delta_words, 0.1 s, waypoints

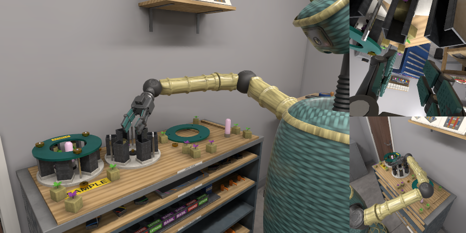R -171 308 920, -29 53 -80, 94 2 -34, 47. Base. Camera 1362, 0 28 96, 100 0 0

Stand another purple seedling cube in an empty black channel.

R right 100 away 50 tipaway 11 ccw 1 tipright 4 B500500500
